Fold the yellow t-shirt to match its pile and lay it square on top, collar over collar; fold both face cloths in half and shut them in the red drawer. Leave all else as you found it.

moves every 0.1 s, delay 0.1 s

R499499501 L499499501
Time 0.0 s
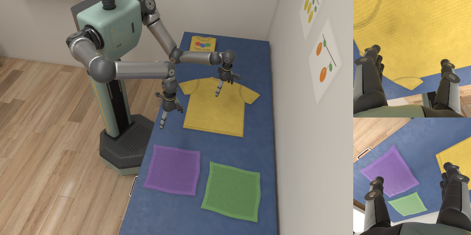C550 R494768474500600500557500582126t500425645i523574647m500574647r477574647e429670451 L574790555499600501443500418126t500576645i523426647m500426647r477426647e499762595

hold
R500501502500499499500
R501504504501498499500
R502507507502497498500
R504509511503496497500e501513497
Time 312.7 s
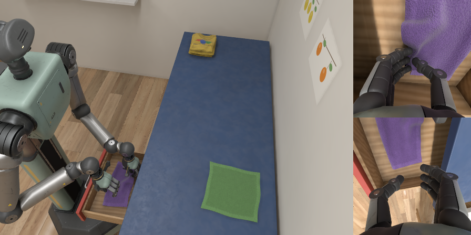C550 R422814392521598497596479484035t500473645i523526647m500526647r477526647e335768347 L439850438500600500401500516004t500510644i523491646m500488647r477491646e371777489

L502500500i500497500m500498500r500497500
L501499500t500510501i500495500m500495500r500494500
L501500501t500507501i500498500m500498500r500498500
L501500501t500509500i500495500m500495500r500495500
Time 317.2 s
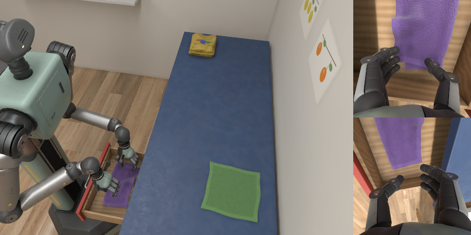C550 R422814393521598497596479484035t500473645i523526647m500526647r477526647e335768347 L432842443502597476401506516055t500537645i523465647m500465647r477465647e351775490

L494499506494500499500t500502500i500498500e491498492
L493499505494500500500t500503500i500497500m500497500r500497500
L496499504496500500500i500498500
hold
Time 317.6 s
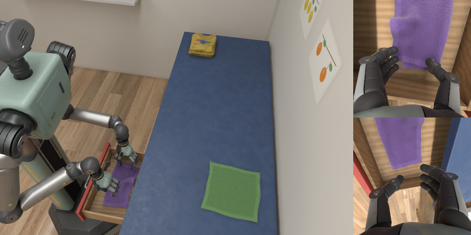C550 R422814393521598497596479484035t500473645i523526647m500526647r477526647e335768347 L430841445503595469402508515060t500540645i523461647m500462647r477461647e349774487

hold
hold
hold
L499500501t500499500m500501500r500501500
L498502502t500496500i500502500m500502500r500502500
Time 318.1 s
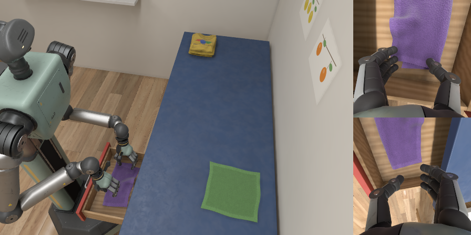C550 R422814393521598497596479484035t500473645i523526647m500526647r477526647e335768347 L430842445503595468402508515062t500541645i523461647m500461647r477460647e348774485

L497504503499500499500t500498500
L497505503t500498500
L497504503t500494499i500503499m500504499r500503499
L497504503499500500500t500498500i500502500m500503500r500502500
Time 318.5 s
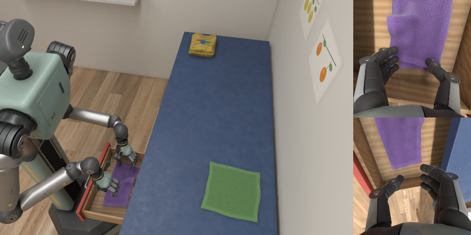C550 R422814393521598497596479484035t500473645i523526647m500526647r477526647e335768347 L429844446504594467402509515058t500539645i523462647m500462647r477462647e347774488

L497504503t500498500m500501500
L497504503499499499500t500495500i500503500m500503500r500503500
L497504504498499499500t500498500i500502500r500502500
L497504504i500501500m500501500r500501500
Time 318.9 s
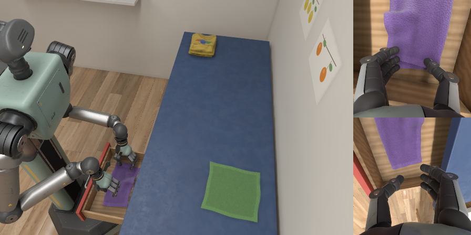C550 R422814392521598497596479484035t500473645i523526647m500526647r477526647e335768347 L428846447504594466402510515051t500534645i523465646m500466647r477465646e346774490

L497504502t500494499i500503500m500503500r500503500
L498504501t500501500i500502500m500501500r500502500
L499503501t500501500
L500502501
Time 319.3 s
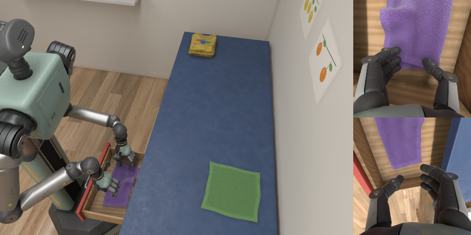C550 R422814393521598497596479484035t500473645i523526647m500526647r477526647e335768347 L427847448504594465402510514047t500532645i523467646m500468647r477467647e346774491

L500503500
L500503500
L499502500
L499502500
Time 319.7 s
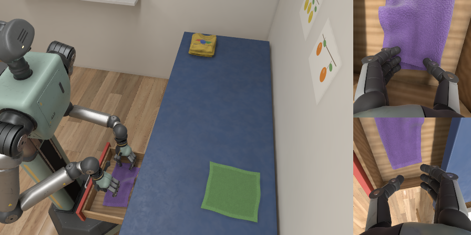C550 R422814393521598497596479484035t500473645i523526647m500526647r477526647e335768347 L427849448505594465402510514048t500534645i523467646m500468647r477467647e346774492

L499503501
L499503501
L499503501t500501501
L500499500r500501500
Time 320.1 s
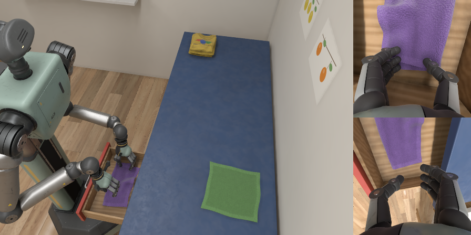C550 R422814393521598497596479484035t500473645i523526647m500526647r477526647e335768347 L427850448504594465402510514048t500533644i523467646m500468647r477467647e346774493

hold
hold
L499500501t500501500
hold
hold
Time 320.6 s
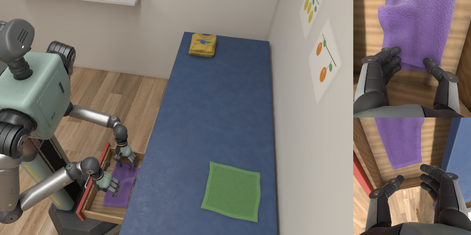C550 R422814393521598497596479484035t500473645i523526647m500526647r477526647e335768347 L428849448504594465402510514049t500534645i523467646m500468647r477468647e346774493

hold
L499501501
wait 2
Lt500504500i500499500m500498500r500498500
L498501501
L497501501t500506500i500497500m500497500r500497500
L497500501500501500500
L497500501t500507501i500497500m500497500r500497500
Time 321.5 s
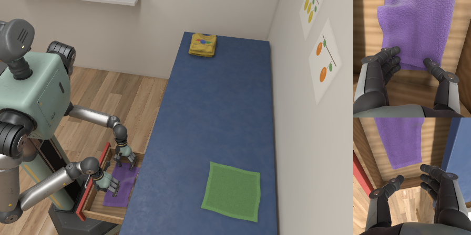C550 R422814393521598497596479484035t500473645i523526647m500526647r477526647e335768347 L427849448504594465402510514051t500535645i523466646m500466647r477466646e346774493

L498501501500500501500t500507501i500497500
L497501501t500508500i500497500m500497500r500497500
Lt500508500i500497500m500497500r500497500
L497501501t500508500i500497500m500497500r500497500
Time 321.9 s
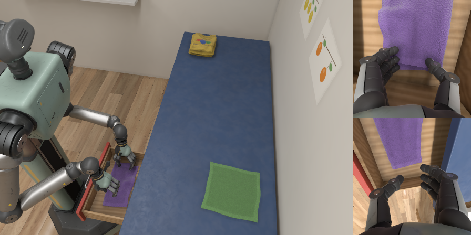C550 R422814393521598497596479484035t500473645i523526647m500526647r477526647e335768347 L426849448503594465401509515058t500539645i523463646m500463647r477463646e346774492

L497500501t500508500i500497500m500497500r500496500
L497500501500500500500t500508500i500497500m500497500r500496500
L497501501t500507500i500497500m500497500
L497501501t500507500i500496500m500496500r500496500
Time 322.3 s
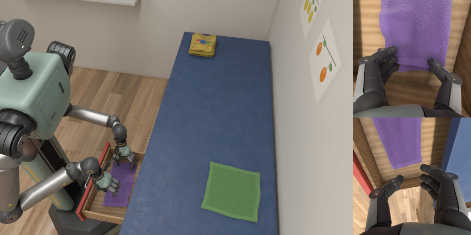C550 R422814393521598497596479484035t500473645i523526647m500526647r477526647e335768347 L426849448503594465401508515067t500545645i523460646m500460647r477460646e345774492

L497500501500500500500
L497501501t500507500i500497500m500496500r500496500
L497501501
L497500501500501500500t500506500i500497500m500497500r500497500
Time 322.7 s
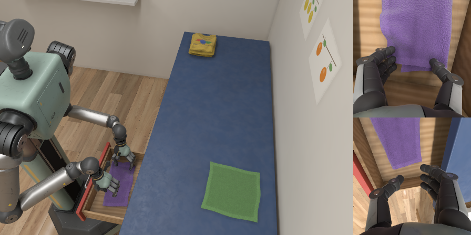C550 R422814393521598497596479484035t500473645i523526647m500526647r477526647e335768347 L425849448502594465401508515075t500549645i523456646m500456647r477456646e345774492

L497500501i500497500
L497501501500500500500t500506500i500496500m500497500r500497500
L497501501r500497500
L497500501t500504500
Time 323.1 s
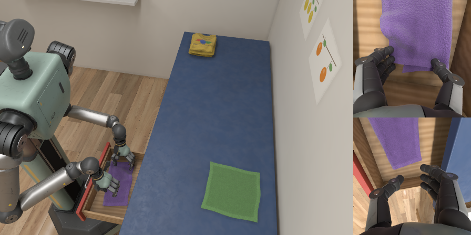C550 R422814393521598497596479484035t500473645i523526647m500526647r477526647e335768347 L424849448501594465401507515082t500552645i523453646m500453647r477453646e345773491

Lt500503500
Lt500502500
Lt500501500
Lt500500501
Lt500499500
hold
L500498500500500500500t500497500i500501500r500501500
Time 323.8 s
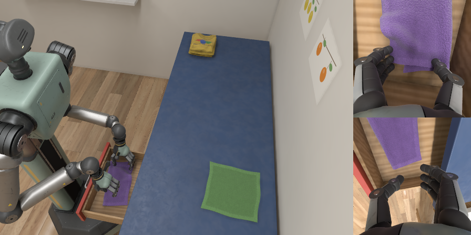C550 R422814393521598497596479484035t500473645i523526647m500526647r477526647e335768347 L423849448501594465401507515084t500553645i523451646m500452647r477451646e344773491

L500496501t500497500
L500495501t500498500
L499495500t500495500i500503500m500502500r500502500
L498495500t500491500i500505500m500505500r500505500
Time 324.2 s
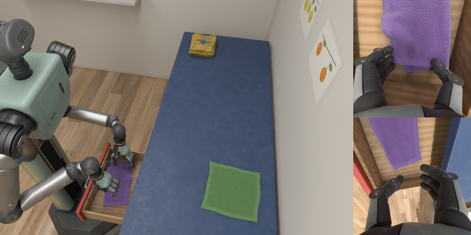C550 R422814393521598497596479484035t500473645i523526647m500526647r477526647e335768347 L423848449501594466401506515082t500551645i523452646m500452647r477452646e344773490

L497497501500500499500t500486500i500507500m500508500r500507500
L497498502t500489500r500506500
L496498504499500499500t500503500i500502500m500501500r500502500
L494498504t500503500i500503500m500502500r500503500
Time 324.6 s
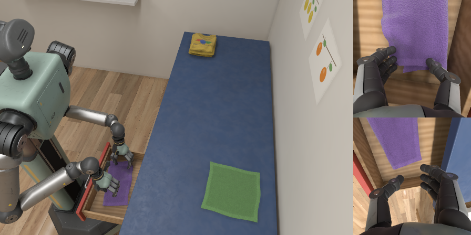C550 R422814393521598497596479484035t500473645i523526647m500526647r477526647e335768347 L422847449502594466401507515063t500540645i523458646m500459647r477458646e343773490

L493499504500500499500t500500499m500503500r500503500
L493499503t500494499i500502500m500502500r500502500
L494499503t500499500
L495500502t500497500i500504500m500504500r500504500
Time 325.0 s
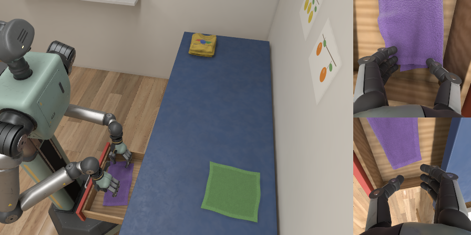C550 R422814393521598497596479484035t500473645i523526647m500526647r477526647e335768347 L420846450503594465401509515062t500540644i523460646m500460647r477460646e339772491

L496501502t500495500i500505500m500505500r500505500
Li500505500m500505500r500505500
L498501501t500495500i500505500m500505500r500505500
Lt500499500i500501500m500501500r500501500
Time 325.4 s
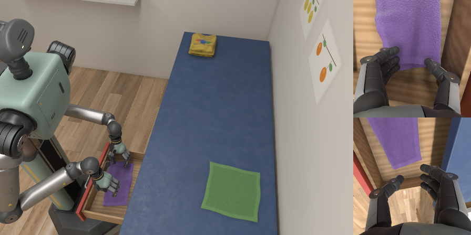C550 R422814393521598497596479484035t500473645i523526647m500526647r477526647e335768347 L419847451503594465401509515054t500536645i523465646m500465647r477465646e338771492

Lt500495500i500503500m500503500r500503500
Lt500498500
Lt500496500
Lt500499500
Lm500501500
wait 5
L500500500
L500502500
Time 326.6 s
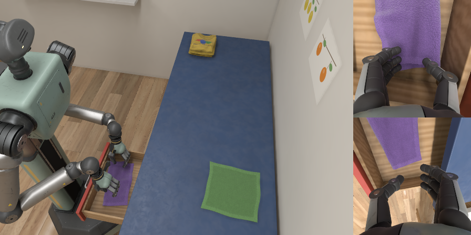C550 R422814393521598497596479484035t500473645i523526647m500526647r477526647e335768347 L418847451503594465401508515046t500532645i523468647m500469647r477468647e338771493

L499503501
L499503501
L499503500
L500503500499501499500
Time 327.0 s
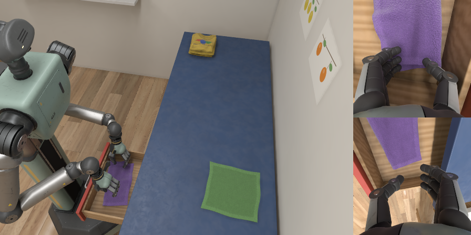C550 R422814393521598497596479484035t500473645i523526647m500526647r477526647e335768347 L418848451503594465401508515046t500532645i523468647m500469647r477468647e338772494

L500503500
L499503501500500500500t500501500
L499503501
L500500500500500500500
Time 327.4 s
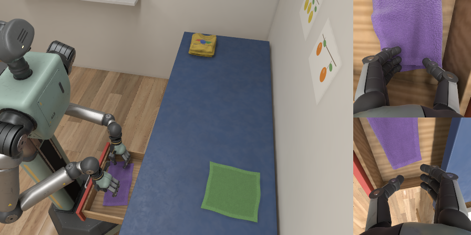C550 R422814393521598497596479484035t500473645i523526647m500526647r477526647e335768347 L418849451503594465402509515046t500532645i523468647m500469647r477469646e339772495

L499499501
L499500501
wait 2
Lt500501501
hold
Lr500501501
L499501500
hold
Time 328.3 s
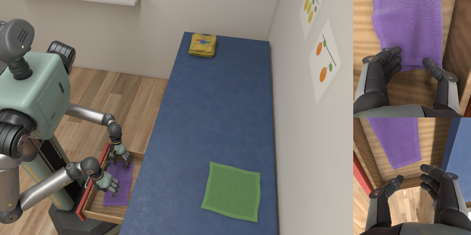C550 R422814393521598497596479484035t500473645i523526647m500526647r477526647e335768347 L418849451503594465402509516046t500533645i523468647m500469647r477469647e339772494

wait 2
Lr500500499
L500501500t500503500i500499500m500499500r500498499
L501501500t500502500i500500501r500499499
L501501500500500501500t500505500i500497500m500497500r500496500
L501501499t500503500i500499500m500499500r500497500
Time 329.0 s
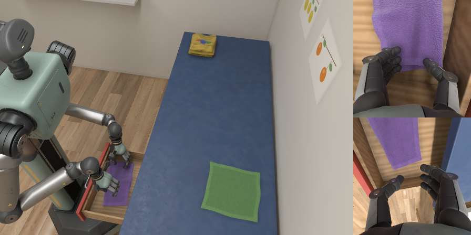C550 R422814393521598497596479484035t500473645i523526647m500526647r477526647e335768347 L419849451503594465402509516048t500534645i523468647m500468647r477469646e339772494

L501501499t500507500i500496500m500496500r500494501
L501501499t500504500i500499500m500499500r500496501
L502501499500500500500t500508500i500496500m500496500r500492501
L502500499t500506501i500499500m500499500r500494501
